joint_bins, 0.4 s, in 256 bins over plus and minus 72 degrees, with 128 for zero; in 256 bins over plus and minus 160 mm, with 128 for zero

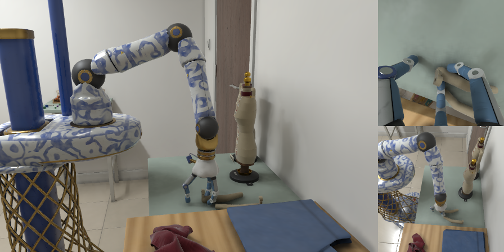R joints 3 64 -26 106 59 27 -72, 438 -179 18, -3 0 -100, 100 0 -3, 54, tips 0 -58 146, 20 11 146, -20 12 146. Torso joints 591. Base. Camera 260 -1120 533, 13 96 -26, 99 -14 -2

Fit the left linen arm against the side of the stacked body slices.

128 128 128 128 128 128 128 90 128 128 128 126 129 128 130 128 128 128 128 128 128
